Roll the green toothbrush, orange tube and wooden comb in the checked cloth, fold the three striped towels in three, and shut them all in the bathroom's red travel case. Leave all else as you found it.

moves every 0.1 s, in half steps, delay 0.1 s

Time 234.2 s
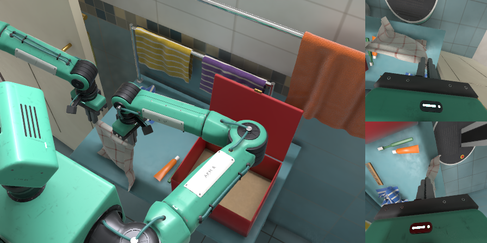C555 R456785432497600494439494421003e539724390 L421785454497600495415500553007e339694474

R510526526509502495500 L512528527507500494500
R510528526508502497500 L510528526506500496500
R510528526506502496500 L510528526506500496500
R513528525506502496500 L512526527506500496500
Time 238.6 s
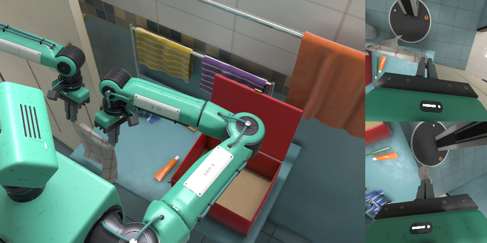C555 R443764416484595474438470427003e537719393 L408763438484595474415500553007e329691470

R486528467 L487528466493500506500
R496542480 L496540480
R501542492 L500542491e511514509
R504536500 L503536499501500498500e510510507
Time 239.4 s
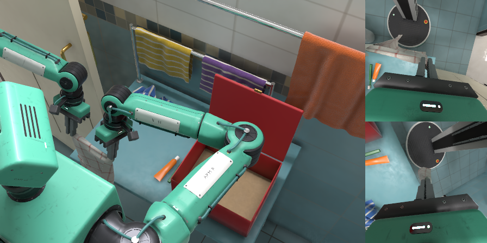C555 R443776413483594471439467428003e537726392 L407775435482594472415500552007e332695472

R532504552515500491500 L532504552515500491500
R528506545513500491500 L526508545514500493500e509496504
R523514541512500492500 L523514541512500492500e512498503
R521520540514500493500 L521520540513500491500
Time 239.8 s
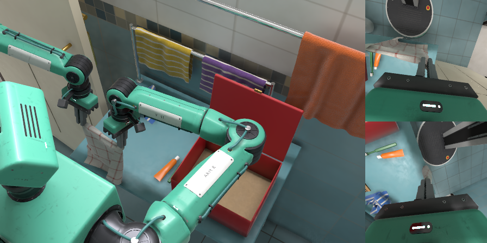C555 R449777424489598481437478425003e538723392 L414776446488597481415499552007e334695473

R522526539512500492500 L519526540514500493500
R522528539512500492500 L520528538514500493500
R521530536512500492500 L521530536512500492500
R519532535512500492500 L521532536510500492500
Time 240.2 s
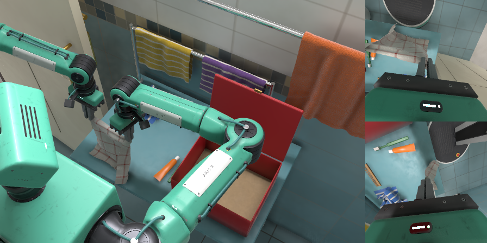C555 R454783433494599490436488424003e537724392 L418782455493599490415499552007e336697474

R520530533511500494500 L519532535511500494500
R520532533510500493500 L520530533511500494500e523508508
R521532531510502493500 L521532531510500493500
R521534531511502496500 L519534531509500495500
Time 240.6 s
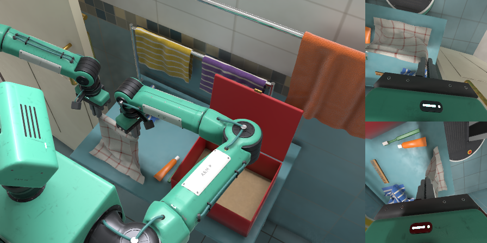C555 R458790442499600498436498423003e537725393 L423789464498600498415500552007e339699475

R519536531509502495500 L517536530509500495500
R520534529509502495500 L518534528509500495500
R517532525509502495500 L515532524507500494500
R514528522506502496500 L514528522506500496500
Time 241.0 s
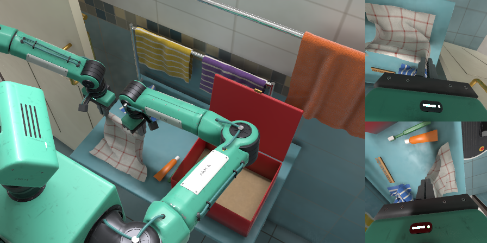C555 R462798449503600504435505424003e536728393 L427797471502600504415499552007e342703477

R511522514505502498500 L511522514505500498500
R507516508 L507514508
R505506502503502499500 L503506503503500499500
hold
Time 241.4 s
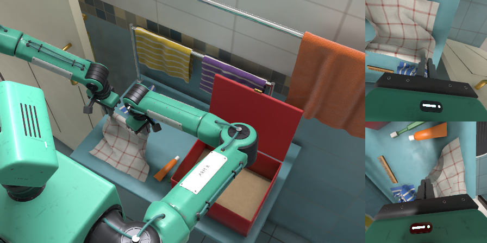C555 R465803453504600507434508425003e535730393 L429802475504600507415500552007e344706478

R499498497
hold
L501498498
hold
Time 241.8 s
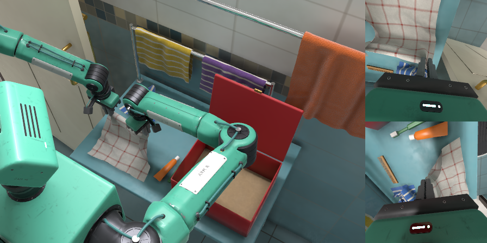C555 R465804453505600508434509426003e535730393 L429803475504600508415500552007e344706478

hold
R505502502500504500500 L505502502
R510506511499508502500 L508506510
R515512520499514502500 L516512518497502501500e522504505
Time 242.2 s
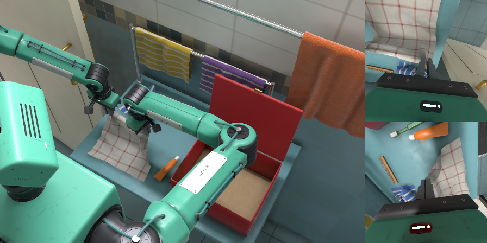C555 R465804453505600508433509427003e535730393 L430803475504600508415500552007e345707478

R518518523499518502500 L520518524e530506507
R520522524498520504500 L521520527
R519524526498520504500 L520522524497500501500
R519524526499518502500 L518522523
